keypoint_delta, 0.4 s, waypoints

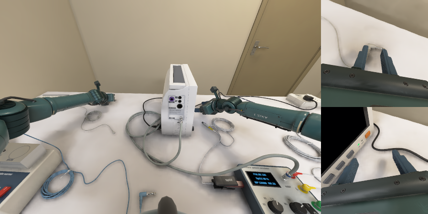R 233 381 559, -38 55 74, 82 -17 55, 80. L -348 384 659, -11 54 83, 99 1 13, 31. Base. Camera 423, 0 57 82, 100 0 0

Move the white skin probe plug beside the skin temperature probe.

R500500500500500500499500500 L496504503 B500500500
